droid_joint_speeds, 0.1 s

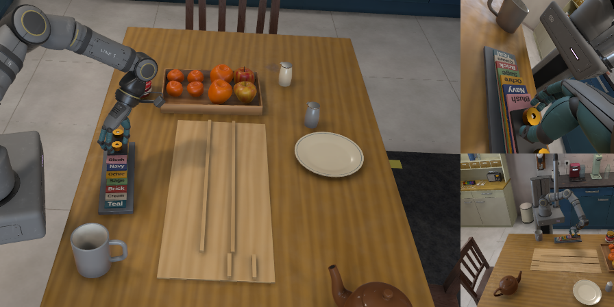R joints -65 65 -42 80 36 89 163, 358 219 71, 0 0 -100, -86 -51 0, 36, tips 13 15 104, 20 63 106, 5 64 106. Torso joints 562. Base. Camera 292 -963 1027, 23 73 -64, 96 -26 5

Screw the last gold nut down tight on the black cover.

[-0.37, -0.14, -0.02, 0.15, -0.68, -0.26, -0.88, 0.55, 0.000, 0.000, 0.000, 0.000, 0.000, 0.000, 0.000, 0.000, 0.000, 0.000, 0.000, 0.000, 0.00]
